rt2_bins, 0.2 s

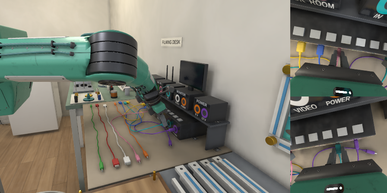R 703 -151 45, 42 0 -91, -1 -100 0, 17. L 710 29 44, 42 0 -91, -1 -100 0, 12. Camera 360 -805 400, 34 89 -29, 94 -35 1

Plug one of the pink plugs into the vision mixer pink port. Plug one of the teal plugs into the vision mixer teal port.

0 132 128 128 127 128 128 255 128 128 128 128 128 128 255
